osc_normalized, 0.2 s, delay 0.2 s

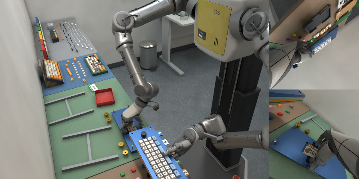R 557 21 18, 0 0 -100, 100 -3 0, 31, tips 14 18 123, 16 83 124, 7 47 80, -11 43 71. L 531 310 184, 87 -2 50, -50 0 87, 32, tips 26 -86 117, 33 -130 124, 6 -139 131, -21 -131 126. Base. Camera 826 830 854, -29 -77 -57, -92 39 -7

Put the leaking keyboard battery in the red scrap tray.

[0.004, 0.002, -0.002, 0.000, 0.000, 0.000, 0.43, 0.002, 0.009, -0.007, 0.001, -0.007, -0.006, 0.000, 0.000, 0.000, 0.000, 0.000, 0.000, 0.000, 0.000, 0.000, 0.000, 0.000, 0.000, 0.68, 0.000, 0.000, 0.000, 0.000, 0.000, 0.000, 0.000, 0.000, 0.000, 0.000, 0.000, 0.000, 0.000, 0.000, 0.000]
